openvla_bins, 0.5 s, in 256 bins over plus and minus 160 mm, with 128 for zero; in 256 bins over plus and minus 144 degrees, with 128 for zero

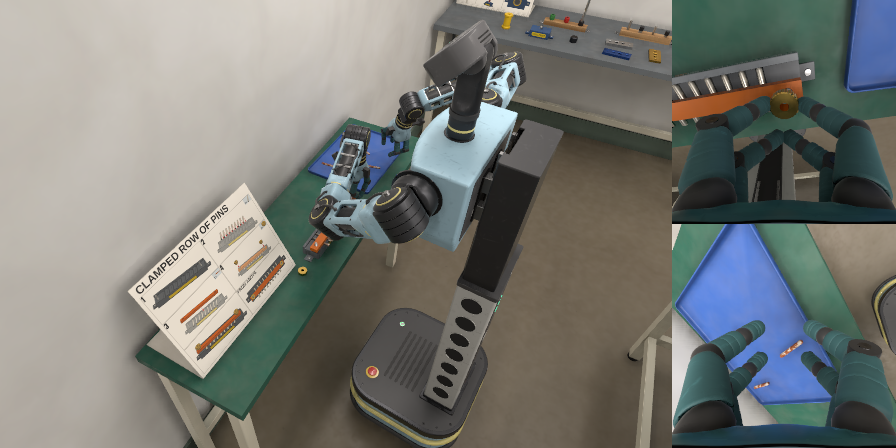R 199 -276 1725, -19 44 88, 42 84 -34, 36, tips 19 -26 131, 19 26 131, -19 26 131, -19 -26 131. L 62 -99 1571, 0 70 71, 62 -55 55, 21, tips 19 19 130, 19 -19 131, -19 -6 127, -19 6 127. Base. Camera 1134, 1 -70 -72

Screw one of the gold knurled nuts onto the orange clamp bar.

128 128 128 128 128 128 82 128 128 128 128 128 128 128 128 128 128 128 128 128 129 130 128 128 128 15 128 128 128 128 128 128 128 128 128 128 128 128 128 128 128
